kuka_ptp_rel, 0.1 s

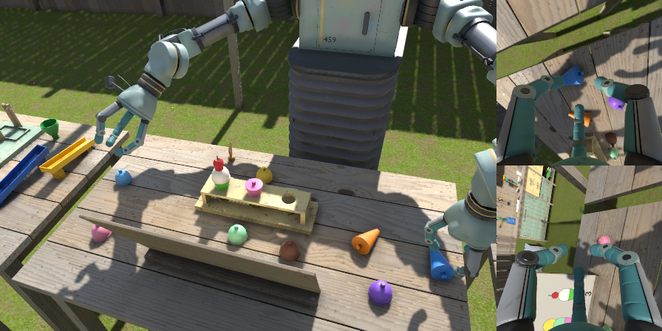R joints 60 53 -47 104 59 -105 -86, 647 -433 240, 72 -39 -57, -51 27 -82, 40, tips 0 -28 147, 24 14 147, -24 14 146. L joints 82 36 -83 58 -132 113 -2, 609 327 100, -7 -2 -100, 97 22 -7, 55, tips 0 35 147, 31 -18 147, -31 -18 147. Torso joints 319. Base. Camera 1128 149 732, -68 -33 -66, -37 93 -8

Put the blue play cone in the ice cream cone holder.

L: PTP_REL {A1 -0.59, A2 -0.02, A3 0.18, A4 -0.03, A5 -0.03, A6 -0.56, A7 0.25}
L: GRIP(55.6)
